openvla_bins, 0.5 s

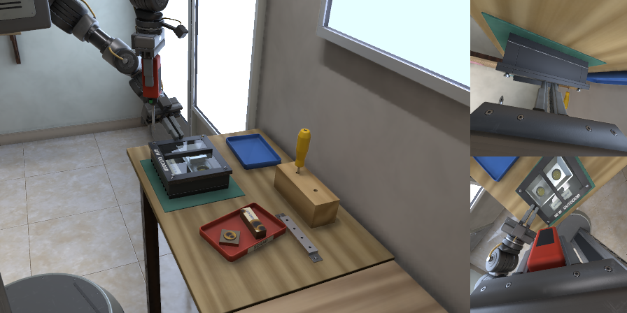R -217 -204 1115, -6 86 50, -10 49 -86, 42. L -167 -62 1240, 53 77 -35, 78 -28 56, 6. Base. Camera 658, 6 -86 -50

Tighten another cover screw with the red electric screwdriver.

126 144 137 128 128 128 73 128 128 128 128 128 128 19 128 128 128
